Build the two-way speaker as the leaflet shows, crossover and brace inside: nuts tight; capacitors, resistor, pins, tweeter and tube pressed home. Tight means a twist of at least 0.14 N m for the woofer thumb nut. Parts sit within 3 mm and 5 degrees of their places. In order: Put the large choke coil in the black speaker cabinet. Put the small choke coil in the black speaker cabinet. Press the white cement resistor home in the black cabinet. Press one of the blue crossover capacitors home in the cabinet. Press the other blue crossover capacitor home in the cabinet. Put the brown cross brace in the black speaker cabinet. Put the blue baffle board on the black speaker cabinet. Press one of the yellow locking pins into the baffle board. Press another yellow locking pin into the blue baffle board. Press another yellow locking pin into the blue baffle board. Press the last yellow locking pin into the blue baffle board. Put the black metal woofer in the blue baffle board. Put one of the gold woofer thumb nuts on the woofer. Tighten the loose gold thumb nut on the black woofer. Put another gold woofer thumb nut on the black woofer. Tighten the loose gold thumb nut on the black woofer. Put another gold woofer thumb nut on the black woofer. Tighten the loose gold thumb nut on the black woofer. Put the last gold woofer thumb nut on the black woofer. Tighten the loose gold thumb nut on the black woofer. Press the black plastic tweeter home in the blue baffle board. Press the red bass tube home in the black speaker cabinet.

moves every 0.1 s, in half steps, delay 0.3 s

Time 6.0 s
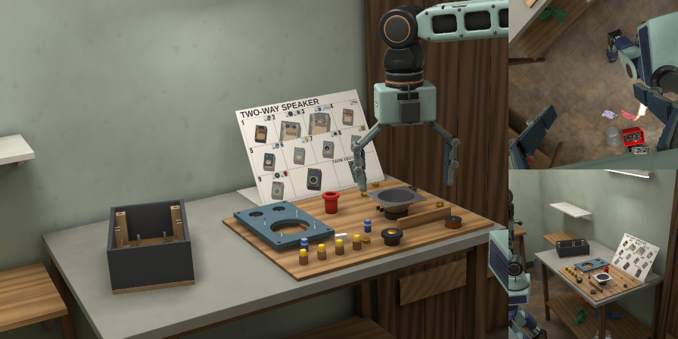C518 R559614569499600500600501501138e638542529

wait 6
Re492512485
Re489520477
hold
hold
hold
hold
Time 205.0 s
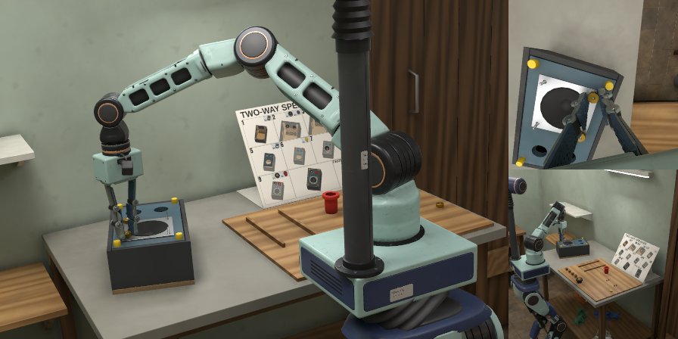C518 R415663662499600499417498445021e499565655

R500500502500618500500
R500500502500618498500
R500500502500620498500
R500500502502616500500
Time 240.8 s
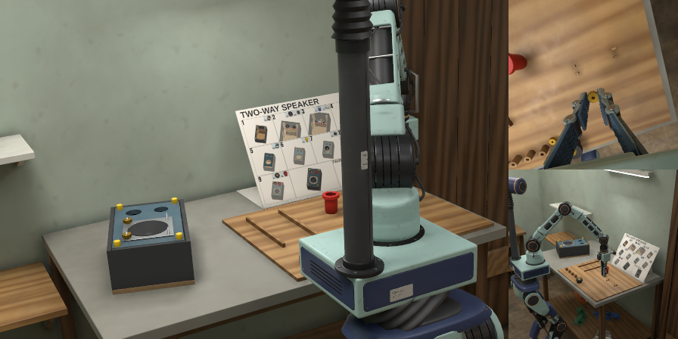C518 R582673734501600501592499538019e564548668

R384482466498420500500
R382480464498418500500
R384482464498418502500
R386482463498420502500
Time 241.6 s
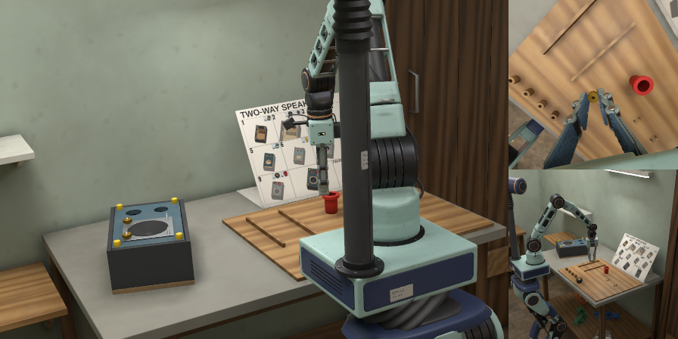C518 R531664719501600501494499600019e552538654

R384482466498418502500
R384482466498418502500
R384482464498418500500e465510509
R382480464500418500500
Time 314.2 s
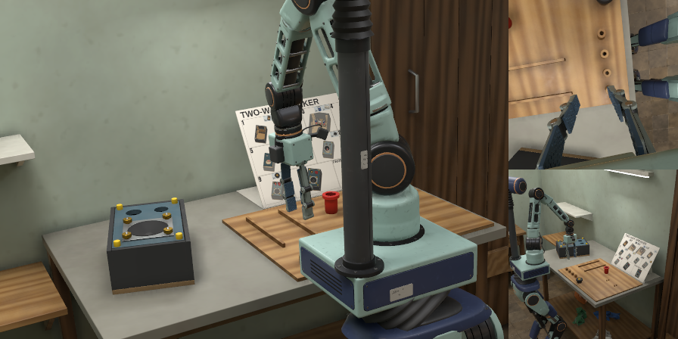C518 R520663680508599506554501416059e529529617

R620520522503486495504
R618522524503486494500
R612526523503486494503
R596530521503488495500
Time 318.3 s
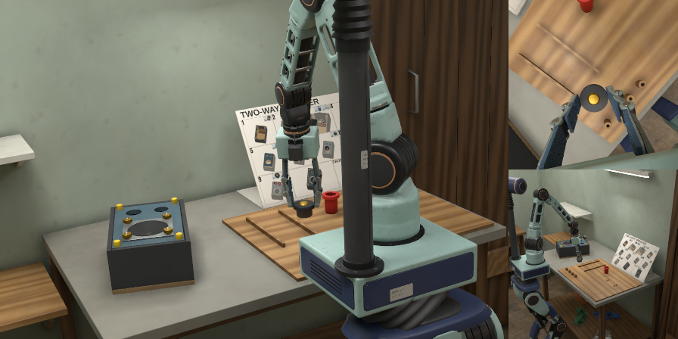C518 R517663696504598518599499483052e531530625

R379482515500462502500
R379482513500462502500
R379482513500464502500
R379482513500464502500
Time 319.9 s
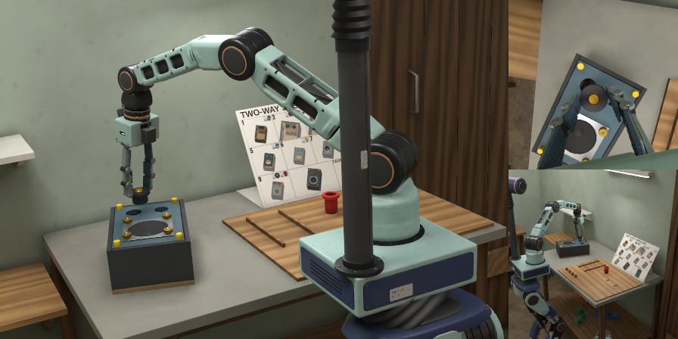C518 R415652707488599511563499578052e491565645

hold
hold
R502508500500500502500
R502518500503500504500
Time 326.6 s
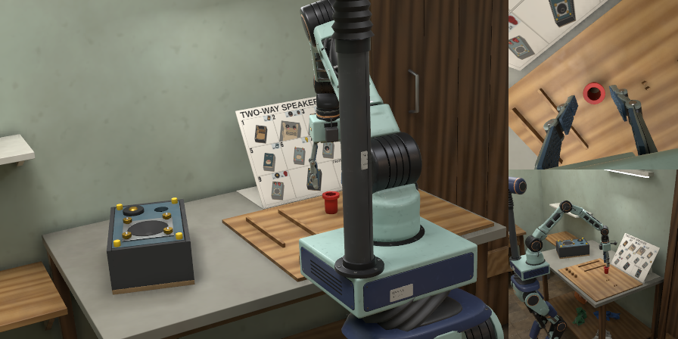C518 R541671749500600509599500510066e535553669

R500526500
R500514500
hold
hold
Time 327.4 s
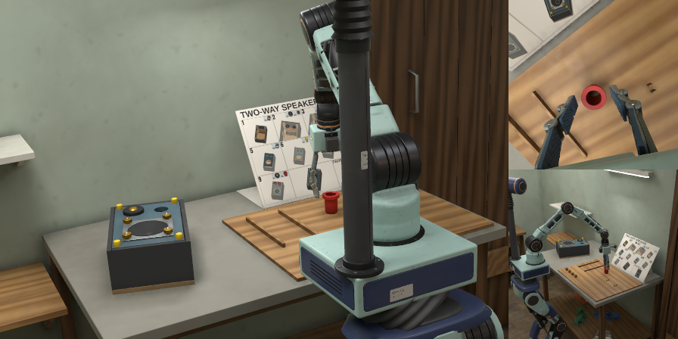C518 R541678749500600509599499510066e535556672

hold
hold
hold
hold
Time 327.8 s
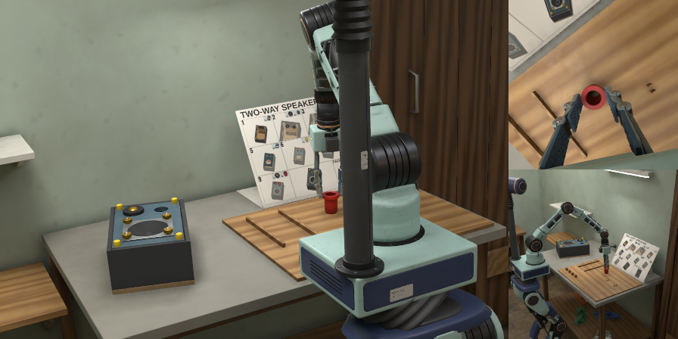C518 R541678749500600509599499510046e535556672

R498488500e491496495
R494472497500498500500
R470452490500494500500
R445442479500490500500
R417446471500486500500
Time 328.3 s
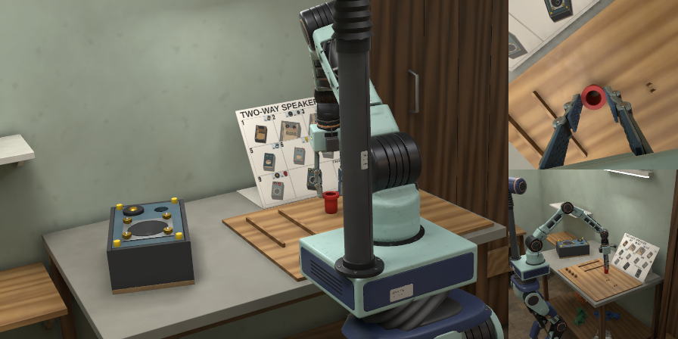C518 R541677749500600509599499510045e534555671

R402456465498482498500
R392464462498480500500
R392470462500478500500
R390474461500478500500
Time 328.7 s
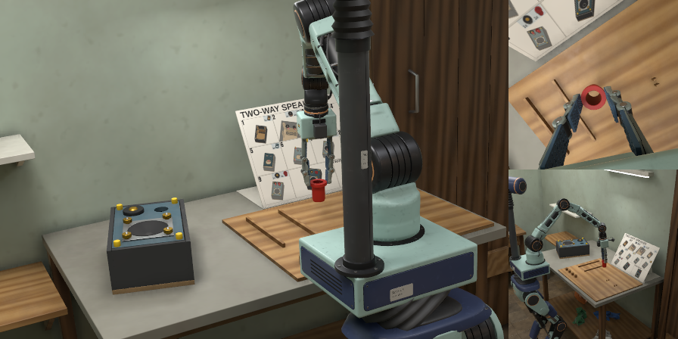C518 R530666745499600510598499517045e531549664

R388474461500478500500
R390476461498480500500
R390478461498480500500
R390478461500478502500
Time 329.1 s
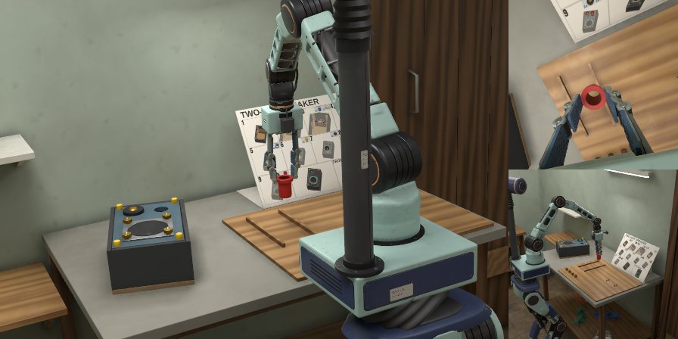C518 R507659737498600509595499533045e524546655

R390476461500478502500e464508477
R392476460500480500500
R388476461500480500500
R390478463500480502500
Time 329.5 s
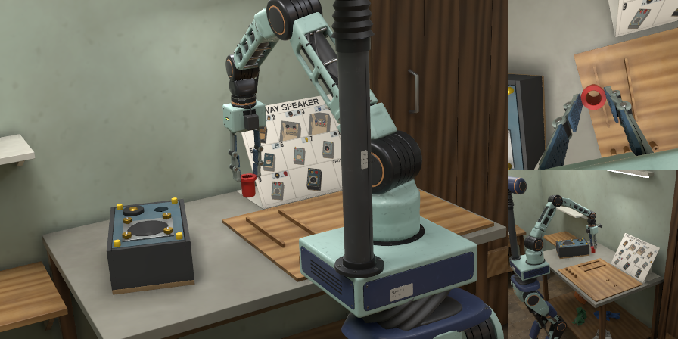C518 R482654728497600508588499547045e517546650

R392478462500478502500
R390482463500478500500
R394486464500480500500
R409496468500484502500
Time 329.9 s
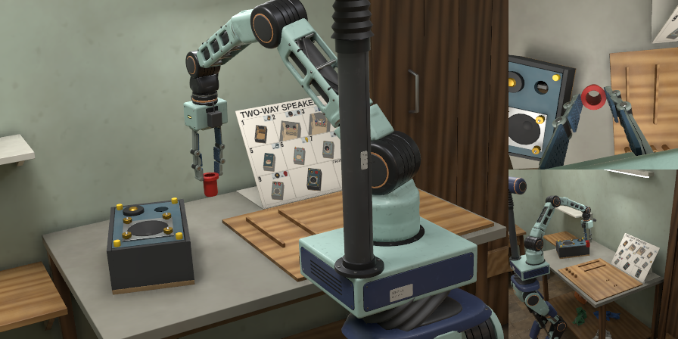C518 R458649720495600508580499560045e509549646

R428506474500486502500
R453514482500490502500
R475516491
R492510499
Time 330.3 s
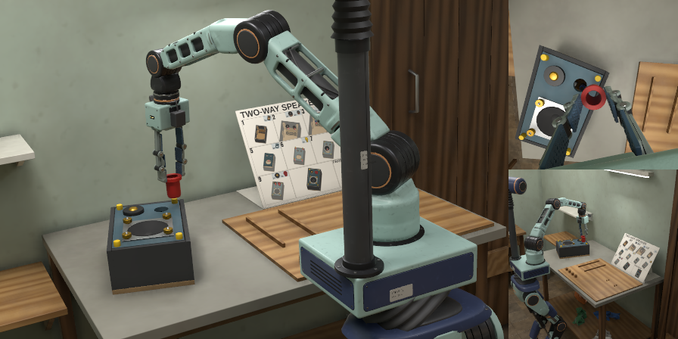C518 R436646712495600507570499571045e500556646

hold
hold
hold
R502510500
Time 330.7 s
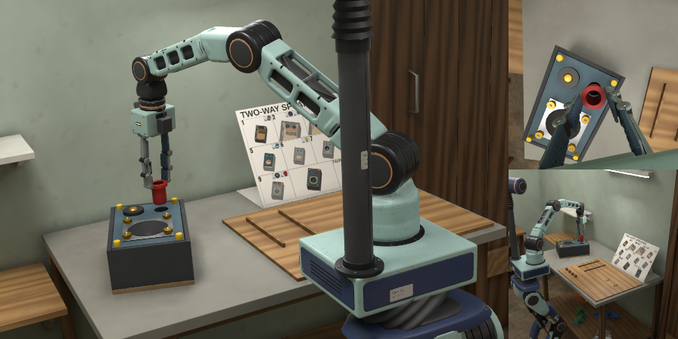C518 R429649710494600507567499574045e496560646

R500520500
R500524500
R500520500
R500516500500498500500
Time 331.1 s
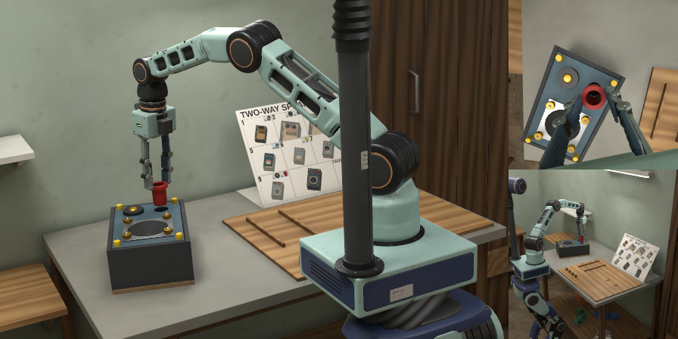C518 R429650710494600507567499574045e497560646

R500512500
R500508502
hold
R500500500
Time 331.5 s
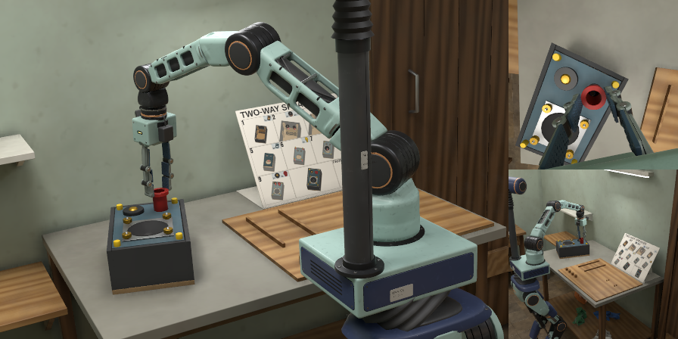C518 R429654710494600507566499575045e496561647

hold
R500502500
R500514500
R500530500
R500538500
R500540500
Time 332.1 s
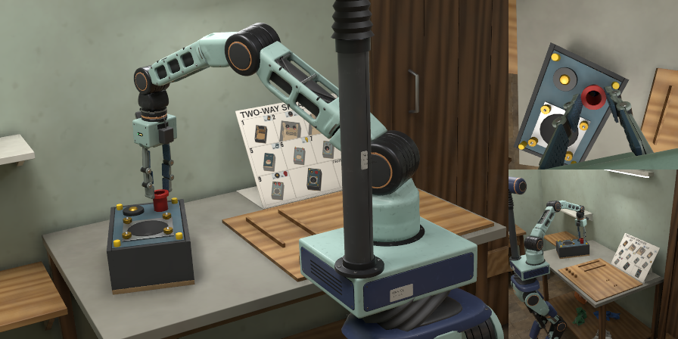C518 R429656710494600507566499575045e495562647

R500536500
R500526500
R500524500
R500532500
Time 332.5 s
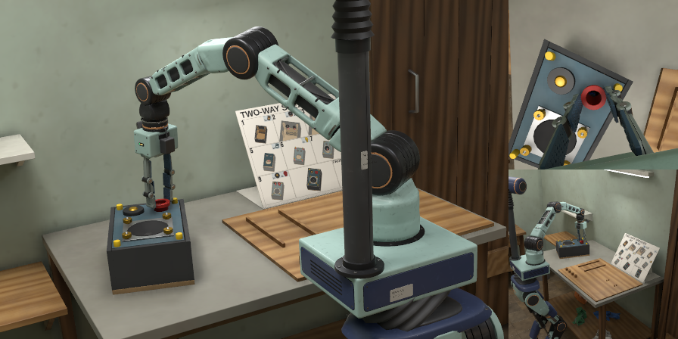C518 R429663710494600507566499575045e494564648

R500532500
hold
R500530500498502498500
hold
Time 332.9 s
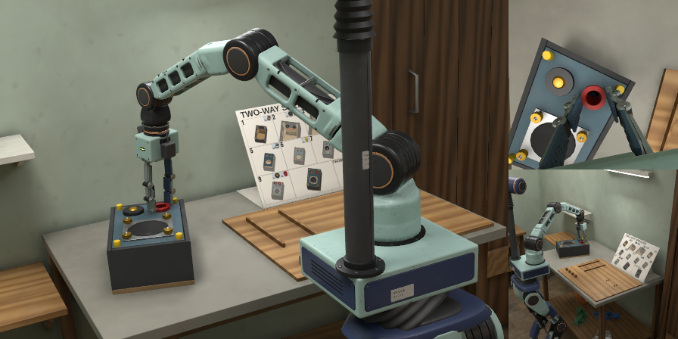C518 R429665710493599507566499575046e494565648

R500528500
R500520500
R500510500
R500502500
R500494500
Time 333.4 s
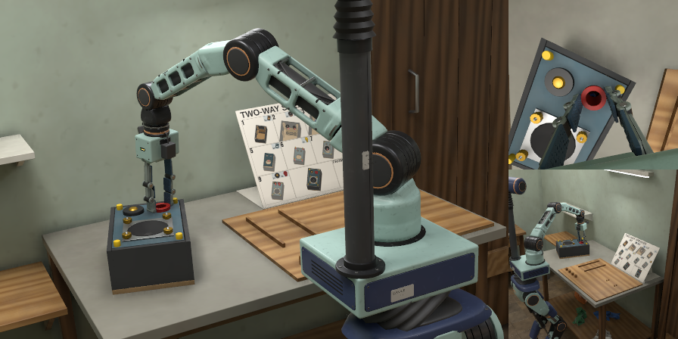C518 R429665710493600507566500575045e494565649

R500492500
hold
hold
R500496500
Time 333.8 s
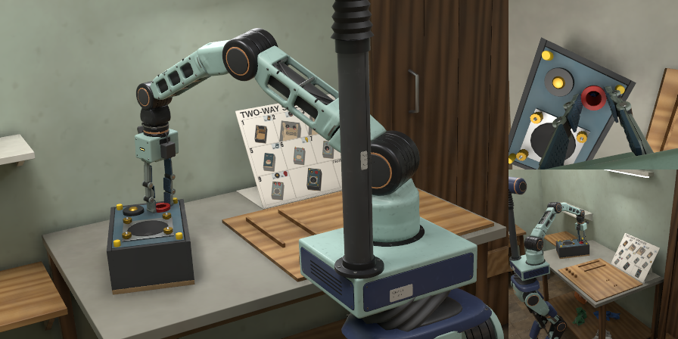C518 R429665710493600506567500575045e494565649

R500500500500500500510
R500500500500500498508
hold
hold
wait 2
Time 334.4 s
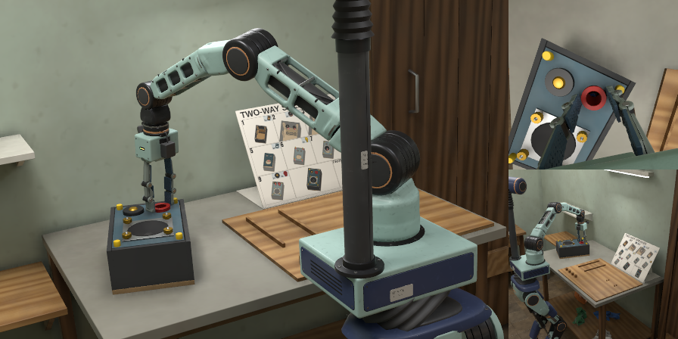C518 R429664710493600506566500575054e494565649

R500488500
R502468500
R504438497
R509416493500500502505e517462477
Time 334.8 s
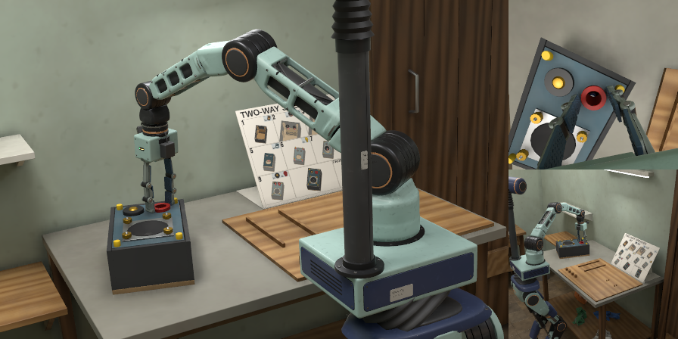C518 R429664710494600506567499575054e494565649

R525408478e528446466
R545412463500500500512e545430459
R564432449
R576452439500500498509
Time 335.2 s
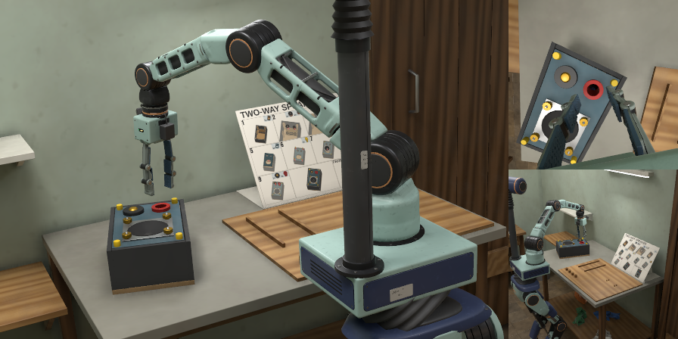C518 R430650709493600506567500575057e496560646

R584464434
R584468434498500498507
R577472441
R564478449
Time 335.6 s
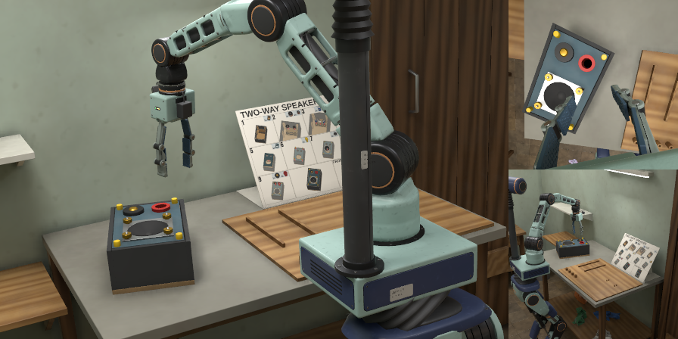C518 R445636697493600507566499575073e509544635

R543486464
R526492480
R511498490
hold
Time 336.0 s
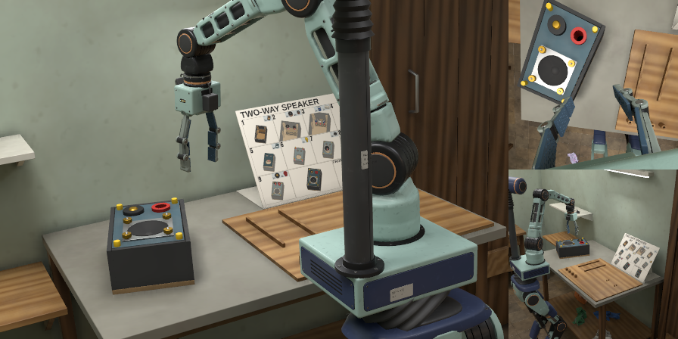C518 R460630685493600507566500575078e525532625

R500500500
hold
hold
hold
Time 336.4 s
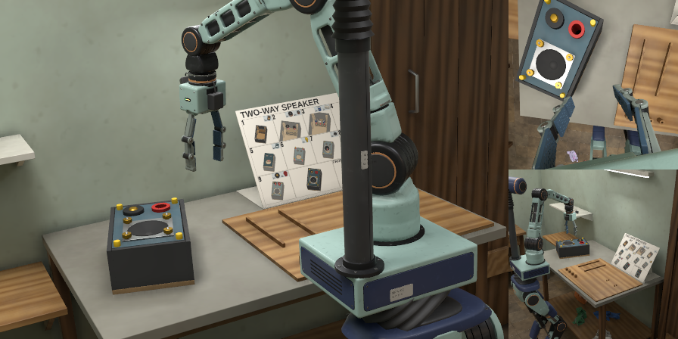C518 R462630683494600506566500575078e529530623

hold
hold
hold
hold
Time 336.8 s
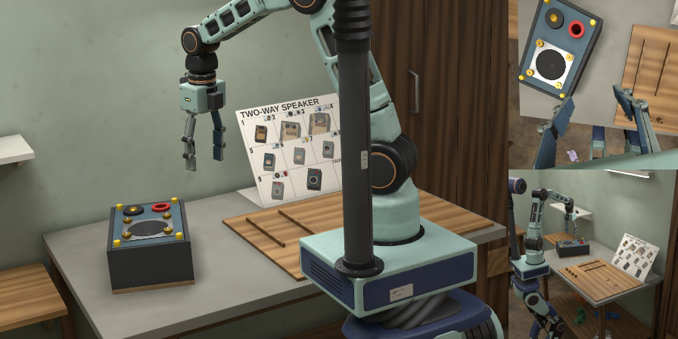C518 R462630683494600506566500575078e528530623

hold
hold
hold
hold
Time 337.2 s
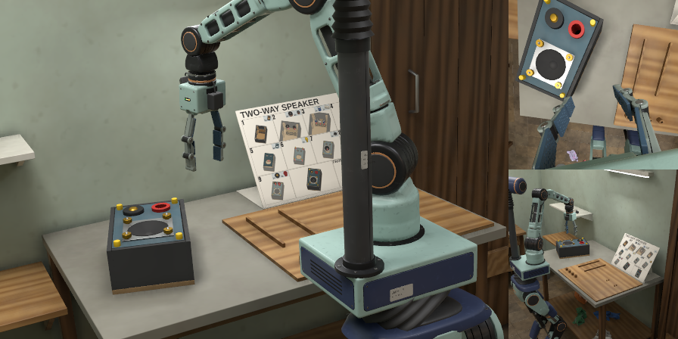C518 R462630683494600506566500575078e528530623

done
